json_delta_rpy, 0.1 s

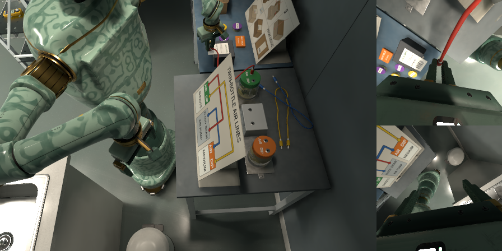R 372 -294 1321, 0 0 -100, 0 -100 0, 110. L 287 356 1081, -2 1 -100, -60 -80 1, 13. Base. Camera 630 -444 1959, -25 39 -89, 89 45 -5

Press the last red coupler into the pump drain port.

{"left": {"position": {"x": 0.0, "y": 0.0, "z": 0.3}, "rotation": {"roll": 0.1, "pitch": -0.3, "yaw": -0.1}, "grip": 0.00}}
